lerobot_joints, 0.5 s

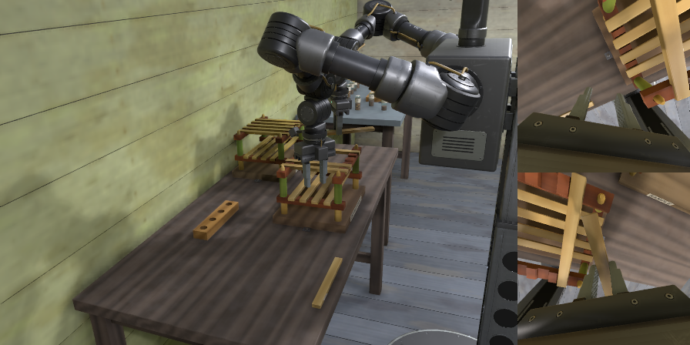R joints 115 28 -117 119 -71 10 -37, 472 -224 234, 4 -8 -100, 56 -82 9, 21. L joints 115 16 -125 125 -55 5 -24, 420 147 190, 0 0 -100, -61 -80 0, 42. Torso joints 762. Base. Camera -25 1315 715, 44 -82 -37, -89 -45 -6
{"right_j1.pos": 114.8, "right_j2.pos": 28.0, "right_j3.pos": -117.0, "right_j4.pos": 118.9, "right_j5.pos": -71.2, "right_j6.pos": 9.7, "right_j7.pos": -36.8, "right_grip.pos": 19, "left_j1.pos": 114.8, "left_j2.pos": 16.2, "left_j3.pos": -124.7, "left_j4.pos": 125.1, "left_j5.pos": -54.9, "left_j6.pos": 5.0, "left_j7.pos": -24.3, "left_grip.pos": 38, "t1.pos": 762.4, "forward.pos": 0.0, "left.pos": 0.0, "turn_left.pos": 0.0}

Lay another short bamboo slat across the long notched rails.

{"right_j1.pos": 114.8, "right_j2.pos": 12.2, "right_j3.pos": -116.4, "right_j4.pos": 106.8, "right_j5.pos": -70.3, "right_j6.pos": 16.4, "right_j7.pos": -12.8, "right_grip.pos": 0, "left_j1.pos": 106.3, "left_j2.pos": 30.9, "left_j3.pos": -125.7, "left_j4.pos": 136.8, "left_j5.pos": -61.2, "left_j6.pos": -8.8, "left_j7.pos": -49.0, "left_grip.pos": 38, "t1.pos": 762.7, "forward.pos": 0.1, "left.pos": 0.0, "turn_left.pos": 0.0}
